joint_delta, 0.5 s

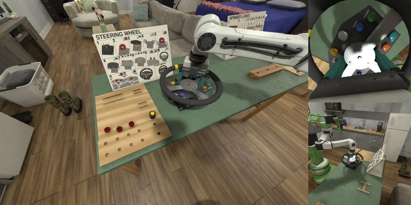R joints 66 89 -89 115 90 -92 -86, 807 -145 108, -1 0 -100, -71 -71 1, 89. Torso joints 387. Base. Camera 512 166 446, 58 -24 -78, -39 -92 0

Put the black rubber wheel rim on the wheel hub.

R499490490498487505499489 B500500500
